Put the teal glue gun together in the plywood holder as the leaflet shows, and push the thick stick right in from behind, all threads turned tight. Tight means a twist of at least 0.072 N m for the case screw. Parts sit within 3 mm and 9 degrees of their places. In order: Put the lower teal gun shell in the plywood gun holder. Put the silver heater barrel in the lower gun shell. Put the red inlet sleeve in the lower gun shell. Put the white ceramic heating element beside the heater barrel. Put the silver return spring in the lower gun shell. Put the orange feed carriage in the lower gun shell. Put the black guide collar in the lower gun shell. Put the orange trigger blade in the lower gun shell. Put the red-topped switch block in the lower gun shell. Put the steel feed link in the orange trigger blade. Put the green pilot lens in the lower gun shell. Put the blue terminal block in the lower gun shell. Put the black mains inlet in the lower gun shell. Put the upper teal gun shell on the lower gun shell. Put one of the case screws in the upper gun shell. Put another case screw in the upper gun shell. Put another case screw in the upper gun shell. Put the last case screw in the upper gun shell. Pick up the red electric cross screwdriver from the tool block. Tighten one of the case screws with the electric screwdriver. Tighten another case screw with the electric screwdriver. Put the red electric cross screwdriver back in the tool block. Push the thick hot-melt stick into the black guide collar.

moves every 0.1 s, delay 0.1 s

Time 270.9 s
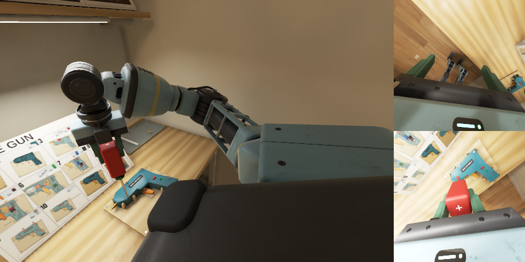C533 R441579337496600507585500553042e509553363 L401555196500600500491500600110e418536130 E430534

hold
R499511501500501499500
hold
R500511501
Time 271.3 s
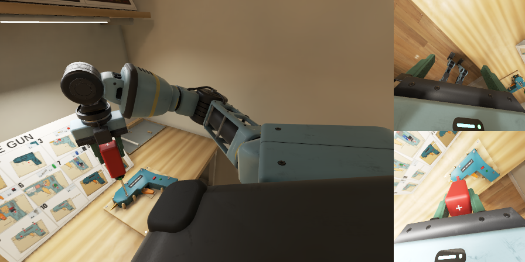C533 R441579337497600507585499553042e508553363 L401555196500600500491500600110e418536130 E430534

R500511501
hold
R500511501500501500500
hold
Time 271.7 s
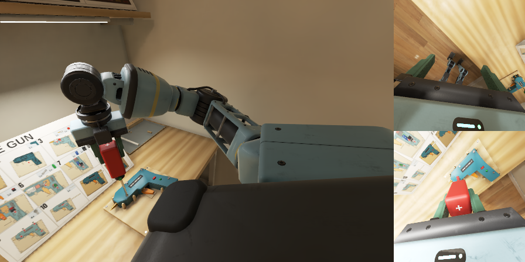C533 R441580337496600507585500552042e509553363 L401555196500600500491500600110e418536130 E430534

hold
R499511501
R499511501500501499500
hold
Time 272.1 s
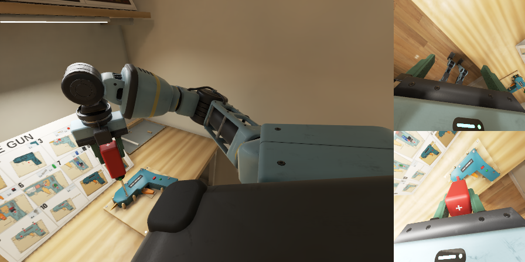C533 R441580337496600507586500552042e508553363 L401555196500600500491500600110e418536130 E430534

R500512501
R500511501
R500511501
hold
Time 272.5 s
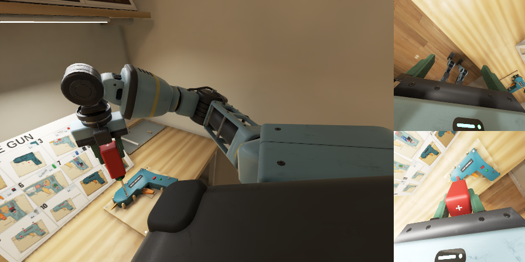C533 R441580337496600507586500551042e508553363 L401555196500600500491500600110e418536130 E430534

R500511501500501500500
hold
R500511501
R499512501499501499500
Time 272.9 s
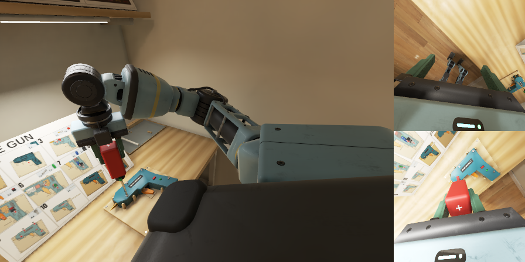C533 R441580337496600507586500551042e509553363 L401555196500600500491500600110e418536130 E430534

hold
R500511501
hold
hold
